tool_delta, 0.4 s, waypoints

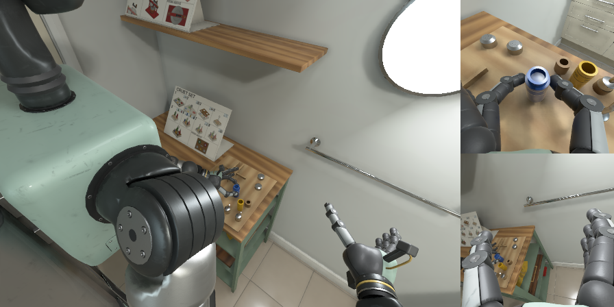R 324 459 257, 32 21 92, 90 25 -37, 126, tips 0 -75 145, 23 74 147, 0 74 147, -23 74 147. L 54 794 613, 89 45 -6, -7 1 -100, 31, tips 0 25 145, 23 -102 129, 0 -23 147, -23 -100 132. Base. Camera 851, 3 68 73, 100 -4 0

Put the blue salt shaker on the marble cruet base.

R500500500i500500500m500500500r500500500 L500500500500500500482t500487496i500507506m500520493r500507505 B500500500
